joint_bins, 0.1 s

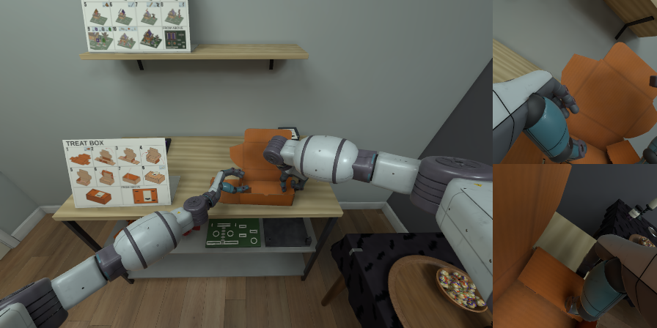R joints 81 34 -92 86 57 -101 142, 714 -205 58, 0 13 -99, 3 -99 -13, 13, tips 21 34 153, 23 81 154, 9 54 88. L joints 40 36 -57 93 -36 -13 155, 739 8 90, 34 -89 -30, -94 -30 -16, 53, tips 19 -21 153, 30 -93 155, 5 -96 156. Torso joints 557. Base. Camera 127 -1 706, 76 -1 -65, -1 -100 0

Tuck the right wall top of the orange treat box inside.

128 127 127 127 127 126 129 0 128 129 128 128 127 128 128 128 127 128 128 128 128 129 128 128 117 129 127 128 128 128 128 129 128 127 128 128 128 128
